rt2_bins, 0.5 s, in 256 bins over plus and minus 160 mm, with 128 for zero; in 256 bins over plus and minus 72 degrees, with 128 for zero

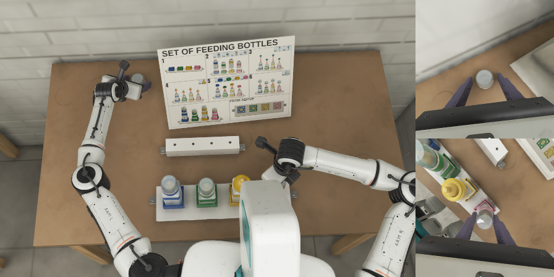R 386 -44 133, 0 0 -100, 77 -64 0, 49. L 717 469 22, 61 -10 -79, -16 -99 0, 74. Base. Camera -32 77 1446, 37 7 -93, 16 -99 -1

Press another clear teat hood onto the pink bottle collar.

0 128 128 128 128 128 128 108 129 128 128 128 128 128 179 128 128 128
